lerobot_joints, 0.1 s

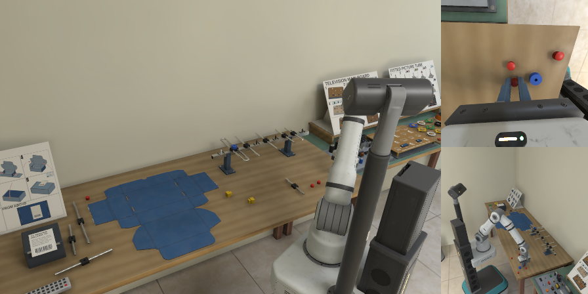R joints 68 31 109 0 40 33, 246 -470 15, 0 0 -100, -98 21 0, 15. Torso joints 386. Base. Camera -329 1009 1003, 58 -65 -49, -74 -68 2
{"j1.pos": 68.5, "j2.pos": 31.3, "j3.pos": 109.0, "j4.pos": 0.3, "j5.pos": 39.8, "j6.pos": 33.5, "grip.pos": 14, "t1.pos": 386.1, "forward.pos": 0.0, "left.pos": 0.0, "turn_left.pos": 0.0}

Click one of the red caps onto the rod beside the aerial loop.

{"j1.pos": 68.2, "j2.pos": 29.5, "j3.pos": 108.7, "j4.pos": 0.3, "j5.pos": 41.9, "j6.pos": 33.5, "grip.pos": 7, "t1.pos": 386.2, "forward.pos": 0.0, "left.pos": 0.0, "turn_left.pos": 0.0}
